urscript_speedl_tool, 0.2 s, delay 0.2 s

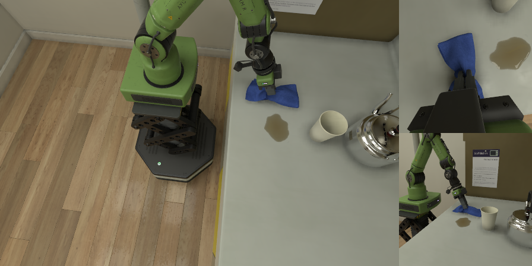R 261 666 438, 44 90 -8, -17 0 -98, 7. Camera 706, 0 93 38, 100 0 0

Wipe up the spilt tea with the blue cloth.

speedl(in_tool([-0.009, 0.004, 0.005, -0.02, 0.01, 0.03]), a=5)
rq_move(240)
